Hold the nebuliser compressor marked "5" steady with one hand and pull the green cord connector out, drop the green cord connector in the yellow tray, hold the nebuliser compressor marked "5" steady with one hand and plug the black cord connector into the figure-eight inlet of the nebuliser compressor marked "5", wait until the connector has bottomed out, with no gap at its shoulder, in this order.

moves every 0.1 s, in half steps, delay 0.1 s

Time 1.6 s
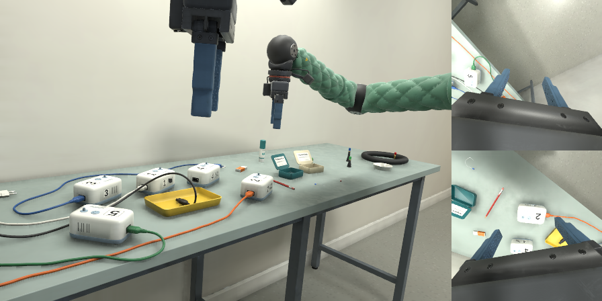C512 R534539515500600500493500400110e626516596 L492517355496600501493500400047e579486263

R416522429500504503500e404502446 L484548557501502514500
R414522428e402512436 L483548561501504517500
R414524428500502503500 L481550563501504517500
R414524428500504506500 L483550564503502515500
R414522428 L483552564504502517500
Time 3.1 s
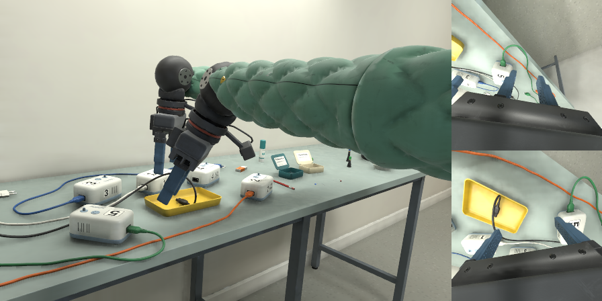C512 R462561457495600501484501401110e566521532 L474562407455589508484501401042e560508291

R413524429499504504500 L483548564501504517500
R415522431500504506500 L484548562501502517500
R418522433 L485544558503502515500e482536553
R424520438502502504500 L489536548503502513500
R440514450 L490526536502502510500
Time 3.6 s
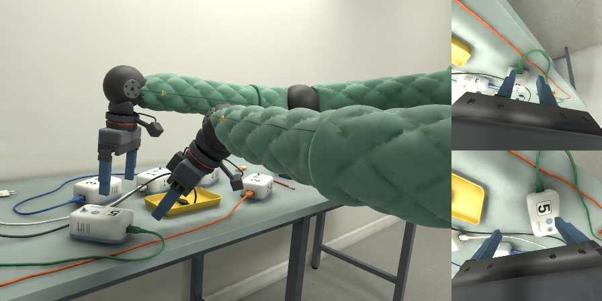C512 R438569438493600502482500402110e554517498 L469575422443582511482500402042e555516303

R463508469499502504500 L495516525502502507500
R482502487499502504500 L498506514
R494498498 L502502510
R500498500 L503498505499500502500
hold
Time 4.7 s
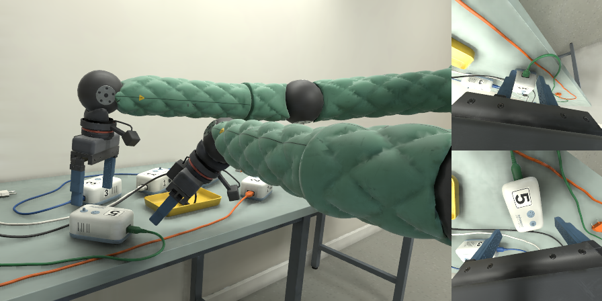C512 R432570433491600502481500402110e553515487 L468578426441580512481500402042e554519306

hold
hold
R504498501500500500484 L500498503
R503514500 L486508504
R501532498 L469520505
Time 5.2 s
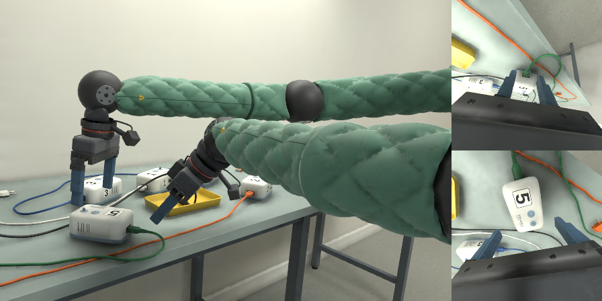C512 R432571433491600502481500402095e553515487 L468578426441580512481500402042e554519307

R501546498 L456532505e490520536
R501548498 L454536505e489520541
R504542501 L461530506e491520539
R504526501 L476518506
R506512502 L489508504
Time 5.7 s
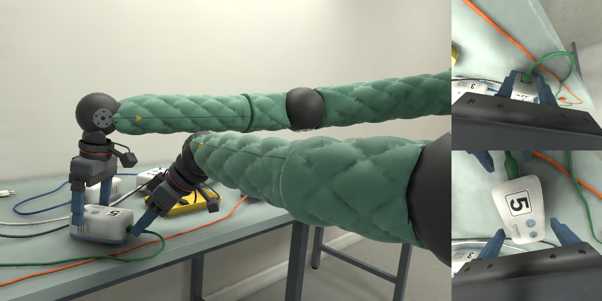C512 R431583432492600502481500402094e553521483 L456586427441580511481500402042e552522313

R507502501 L497502503
hold
hold
hold
R503496503500500500460 L502496501500500500460
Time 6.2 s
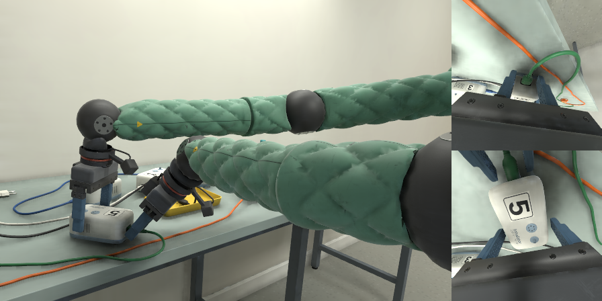C512 R432585432491600502481500402094e553521483 L455588428441580512481500402042e552523314

R503496503500500500460 L502496501500500500460
R504494501500500500460 L502496501500500500460
R506494502500500500460 L503496503500500500468
R506494502499500502490 L503496503
R506494502499500502490
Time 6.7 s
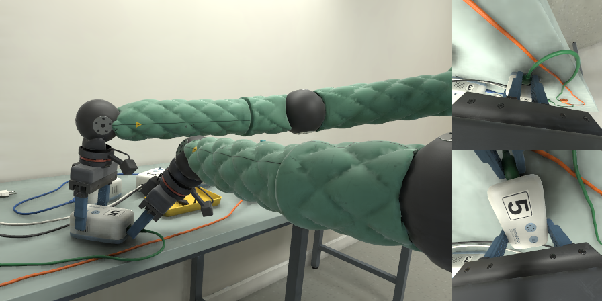C512 R431585432491600502481500402075e553521484 L455588428441580512481500402019e552523314

R504496501500500500490
hold
hold
R506494502
hold
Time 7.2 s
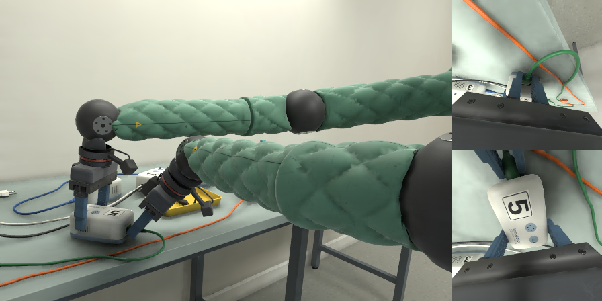C512 R431585432491600502481501402075e553521483 L455588428441580512481500402019e552523314

hold
L509496502
L520496498
L529496496
L537498497
L541498495
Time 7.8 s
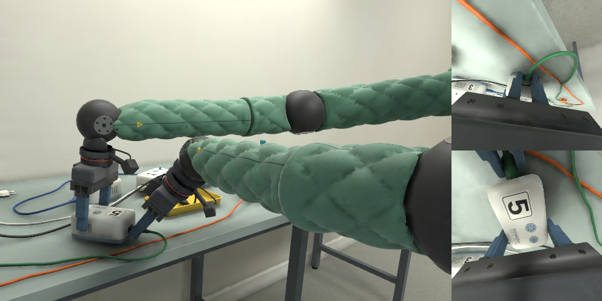C512 R432585432492600502481501402075e553521484 L458587427440579512481500402019e553523311

L538498495
L524496497
hold
hold
hold
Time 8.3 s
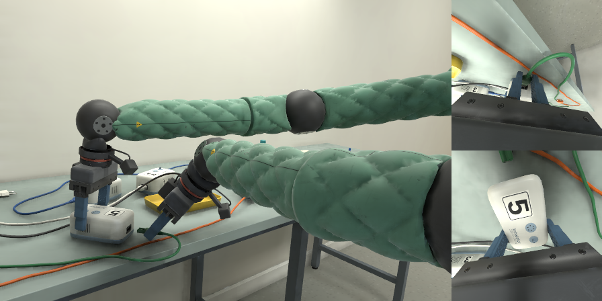C512 R431585432491600502481501402075e553521483 L464588426441580512481500402019e554524308

hold
hold
L503496500
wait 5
R504494501500500500535
hold
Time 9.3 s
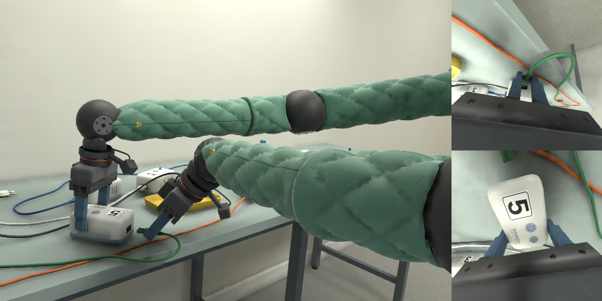C512 R431585432492600502481501402075e553521483 L464588426441580512481500402019e554524308

hold
hold
R506496502
L502496501
hold
hold
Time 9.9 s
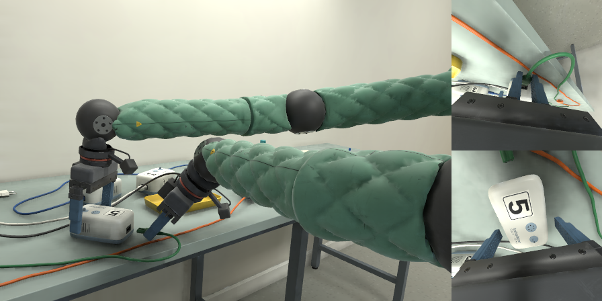C512 R431585432492600502481501402110e553521483 L464587426441580512481500402019e554524308

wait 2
R506486502
R507468501
R509442508 L507490511500504500500e493498518
R516420519e498480506 L512478526500512500500e492490519
R528418544 L516466550499524502500e488490527
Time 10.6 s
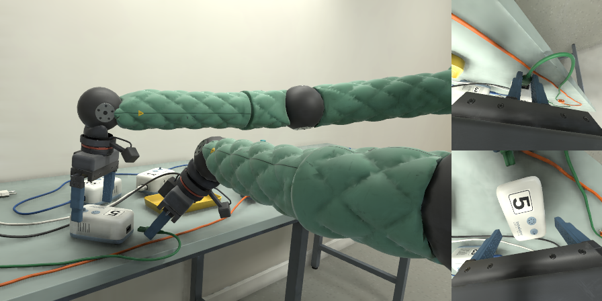C512 R433574434491600502481501402110e553517489 L465586428441580514477501403019e554522309

R541440579 L518462575500538500500e485490537
R549462607 L513468597500550500500e480488551
R553478618 L504482608500560500500e478492563
R554486616498500499500 L495496608500564500500e479504574
R553488618 L492502609500566500500e482512584
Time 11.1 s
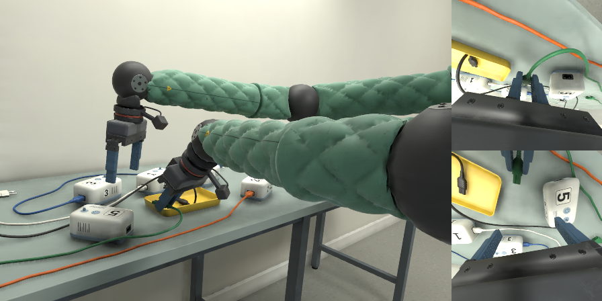C512 R445564460491600502481500402110e561519522 L466580453454580539435500424019e549518320

R552486615 L494502607502566501500e483520595
R551484611 L495500603503564500500e487528602
R550486608 L498506587502558501500
R552486612 L500518565502548501500
R552486612 L503528537500534500500
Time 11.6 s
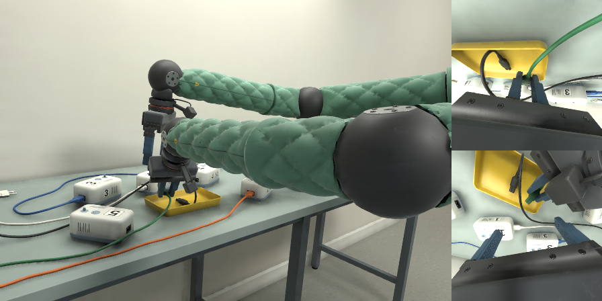C512 R459561491491600502481500402110e575519550 L464583479482580558405500470019e546523343

R552484612 L505530507500518500500
R553482610 L505522488
R554482613 L503510487
R552484609
R546486601
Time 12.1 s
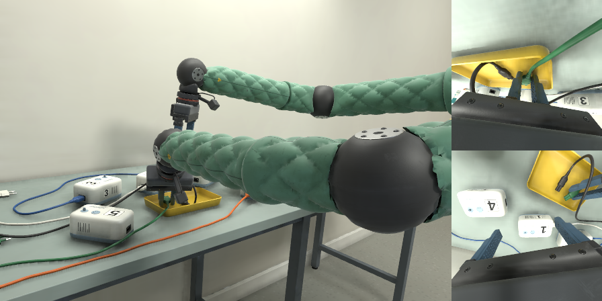C512 R472557522491600502481500402110e593517572 L465589479487580559402500478019e547528345

R540488586
R526490556
R515492531
R508494512
R506496505
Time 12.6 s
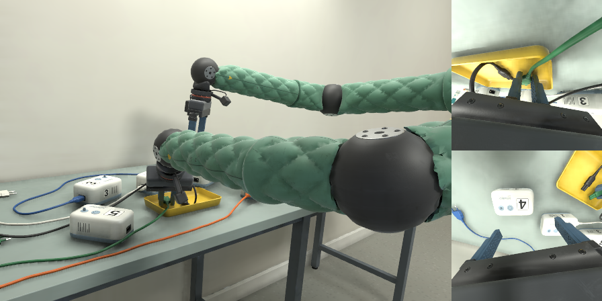C512 R478556537491600502481500402110e602516580 L465589479487580559403500478019e547528344

hold
hold
hold
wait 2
R501492496
R502490494 L502498494
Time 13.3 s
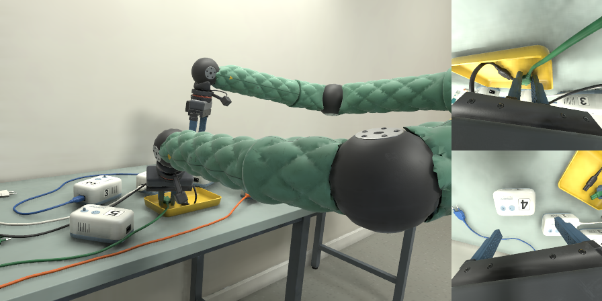C512 R479556537491600502481500402110e602516580 L465589479487580559402500478019e547528345

hold
hold
R503496497
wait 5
L501496498502500501516
hold
hold
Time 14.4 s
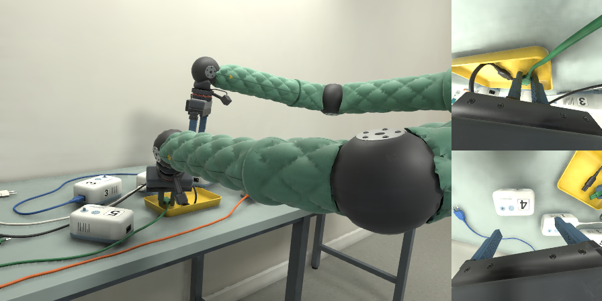C512 R479555536491600502481500402110e602516580 L465589478487580559403500478025e547528344

hold
hold
hold
L504492495
L506480487500498500500
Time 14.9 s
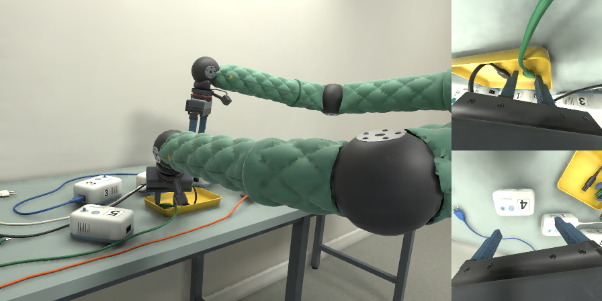C512 R479555536491600502481500402110e602516580 L465589478487580559403500478035e547528344

L508462472
L510442457500496500500e496472471
L517430449498490499500
R503496497 L533424460497478500500
L553434477497466497500
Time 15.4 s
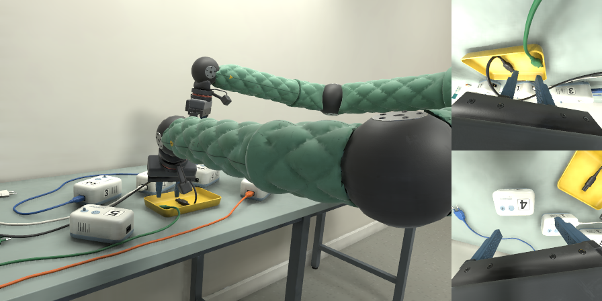C512 R479555536491600502481500402110e602516580 L468576469483580557404500471035e547518330

L567454501495456496500e502494488
Re484514484 L571472518495452496500e504542514
R500498500 L563484524497458497500e502548528
L541488516498470499500
L523492507498482499500
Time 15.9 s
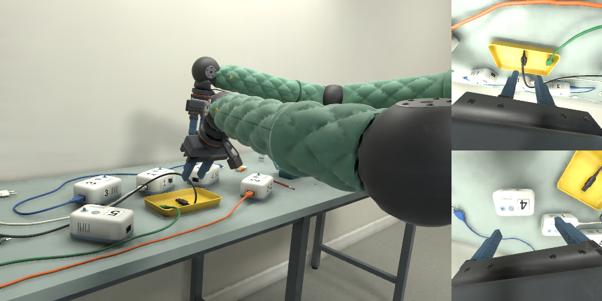C512 R479555537491600502481500402110e602516580 L484567472465582545422500438035e548519328

R504496495 L514494502
L507494498500498500500
hold
hold
R501496498
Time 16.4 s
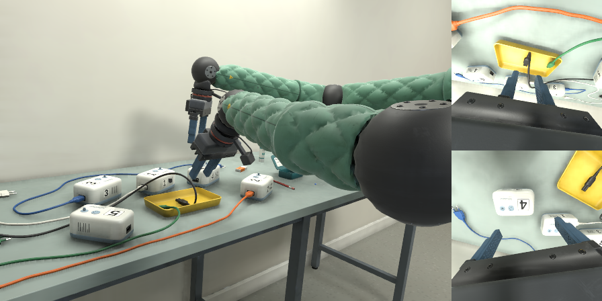C512 R479555536491600502481500402110e602516580 L486567472463583542426500433035e547519329

hold
hold
L495512506
L487530515
L481544523
L477550528
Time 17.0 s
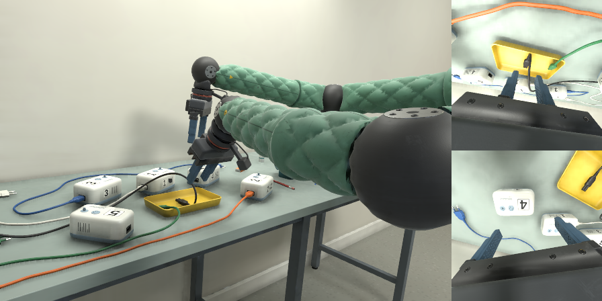C512 R479555536491600502481500402110e602517580 L483573475463583542425500433035e547523333

R503496500 L478552526
L481546523499500502500e499524551
L482540519
L483538520500500500500
R503496497 L487532515
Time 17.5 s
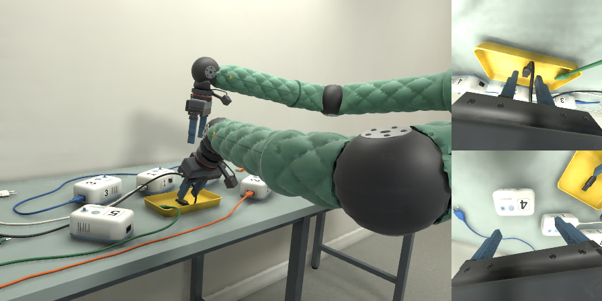C512 R479555537491600502481500402110e602516580 L477586482463583541425500433035e547529343

L493520512
L496510505
L498502499
L501498498
hold
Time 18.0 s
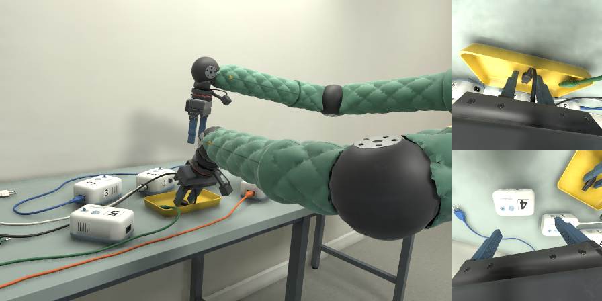C512 R479555536491600502481500402110e602517580 L475590484463583542425500433035e548531345

hold
L501498498500500500465
hold
hold
hold
hold
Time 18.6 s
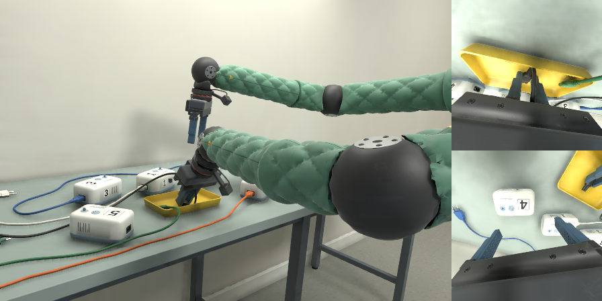C512 R479555536491600502481500402110e602517580 L475590484463583542425500433019e548531346

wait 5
L504488498500498500500
L507472495
L506450487500494500500e494480500
L507430477500490500500e493468489
R499494489 L505430454500484500500
R492494475 L499448423500476500500
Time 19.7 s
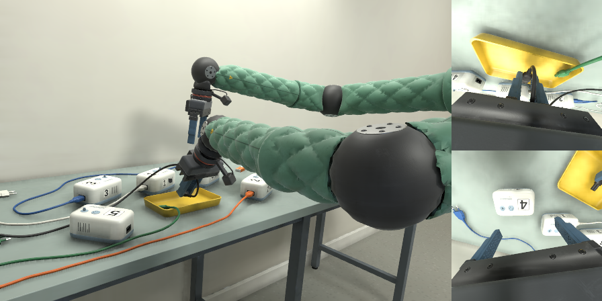C512 R479555536491600502481500402110e601517579 L476579480460583539430500429019e547524340

R481498455 L493474400500470500500
R467498433 L489494386500466500500e512502437
R460498417 L487506385499466502500e514502436
R460498411 L486506386499466502500e515508445
R459500408 L486508386499466502500e518512445
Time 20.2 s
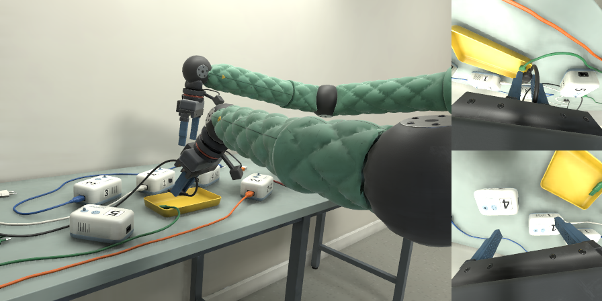C512 R471555520492600502481500402110e589517568 L473575452450583526453499412019e550523319

R459498408 L485510391500468500500e517512452
R458498410 L478518405500472500500e514516468
R458498407 L467532428499476502500e508520491
R457498409 L465536455499484502500
R457500409 L472530477500490500500
